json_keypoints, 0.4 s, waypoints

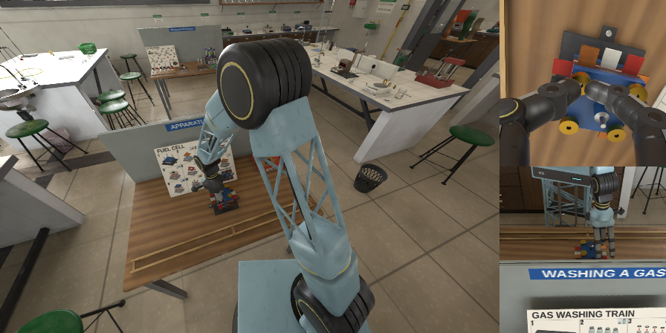R 512 356 899, 1 0 -100, 87 49 1, 3, tips 0 -14 172, 30 106 171, 0 12 175, -30 107 169. Camera 20 201 1645, 69 -2 -73, -3 -100 0
{"arm": {"points": [511.5, 355.8, 1018.7, 502.4, 350.5, 898.6, 522.0, 361.5, 898.7], "thumb": [0.0, -13.8, 171.7], "index": [30.3, 106.0, 170.9], "middle": [0.0, 12.0, 174.7], "ring": [-30.3, 107.3, 169.3]}}

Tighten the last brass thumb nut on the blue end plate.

{"arm": {"points": [510.0, 353.9, 1013.3, 484.6, 349.8, 893.2, 536.6, 358.7, 893.5], "thumb": [0.0, -30.2, 176.5], "index": [30.3, 125.2, 156.8], "middle": [0.0, 28.3, 178.5], "ring": [-30.3, 125.0, 156.8]}}
